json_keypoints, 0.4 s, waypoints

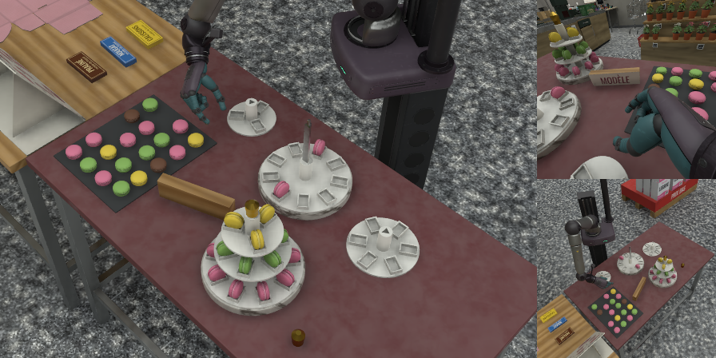R 491 57 91, -43 53 -73, 77 63 0, 32, tips 15 15 124, 15 79 126, 6 43 74, -10 40 66, -22 39 59. Base. Camera 665 1454 1439, -15 -64 -75, -98 22 1
{"arm": {"points": [543.4, -6.6, 178.8, 471.5, 40.4, 91.1, 511.3, 73.1, 91.1], "thumb": [14.9, 14.7, 124.1], "index": [14.8, 79.2, 125.5], "middle": [6.3, 43.1, 74.5], "ring": [-9.6, 40.0, 65.8], "little": [-21.7, 39.1, 59.3]}, "base": [0.0, 0.0, 0.000]}

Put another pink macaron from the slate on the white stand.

{"arm": {"points": [613.7, -67.4, 152.6, 553.2, -2.6, 67.6, 599.7, 20.5, 67.9], "thumb": [14.2, 14.7, 124.1], "index": [14.8, 79.4, 125.5], "middle": [6.3, 43.2, 74.7], "ring": [-9.6, 40.4, 66.0], "little": [-21.5, 39.1, 58.8]}, "base": [0.1, -0.1, 0.000]}
